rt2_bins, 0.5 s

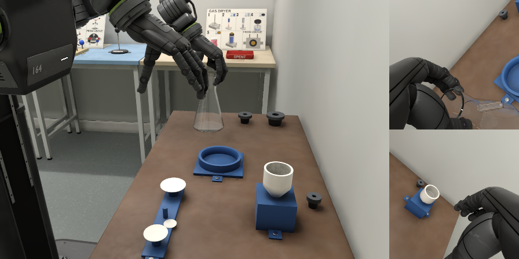R 480 -233 273, 0 0 -100, 100 0 0, 81, tips 13 -10 103, 18 89 104, 3 90 105, -11 90 102, -24 88 86. L 496 120 191, 0 1 -100, -99 14 0, 31, tips 12 -16 104, 22 -59 105, 7 -62 105, -9 -36 47, -18 -35 42. Camera 602 -724 425, -16 90 -41, 99 17 -1

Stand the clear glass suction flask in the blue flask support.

0 128 127 128 128 128 128 0 128 128 128 128 128 128 128 128 128 128 128 128 128 128 128 154 54 120 130 128 108 204 130 127 127 128 128 128 128 128 128 128 128 128 128 128 128
